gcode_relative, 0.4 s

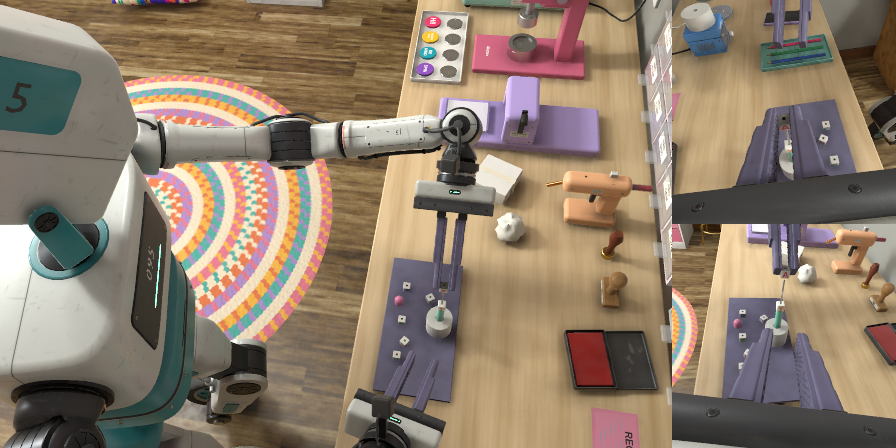R 507 -99 176, 41 77 -50, 88 -47 0, 25. L 568 37 181, -22 -78 -58, -96 27 0, 13. Base. Camera 426 -428 1111, -3 55 -84, 99 -9 -9

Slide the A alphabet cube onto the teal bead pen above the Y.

T2 G91 G1 X-0.1 Y-1.2 Z-17.0 A0.0 B0.0 C0.0 S0.0
